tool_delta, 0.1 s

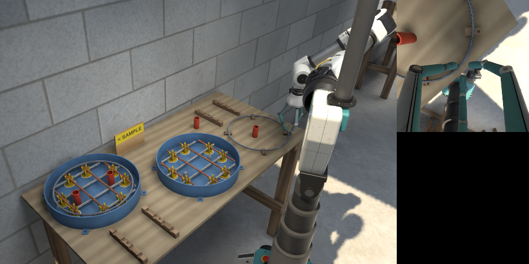R 474 990 1449, -1 100 0, 90 1 -44, 27, tips 0 -20 199, 18 10 200, -17 10 199. Base. Camera 1073, 2 57 82, 100 -4 0

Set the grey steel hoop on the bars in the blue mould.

R506506517500500502501t500500500i499500500m500500500 B500500500
